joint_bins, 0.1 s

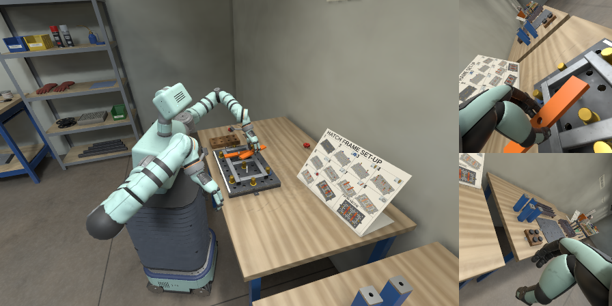R joints 157 118 -104 138 -146 138 -151, 363 -379 240, 0 -1 -100, 76 -65 1, 45, tips 13 10 104, 18 68 105, 3 68 105. L joints 103 84 -83 124 103 -53 34, 490 161 95, 1 1 -100, -68 73 0, 25, tips 13 -21 104, 17 -59 105, 3 -60 105. Torso joints 162. Base. Camera 494 -887 762, -11 83 -54, 99 9 -5

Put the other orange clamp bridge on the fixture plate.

128 128 129 128 128 129 127 143 128 128 128 128 128 128 128 128 128 127 118 129 127 133 130 113 33 128 128 128 128 128 128 128 128 128 127 128 128 128
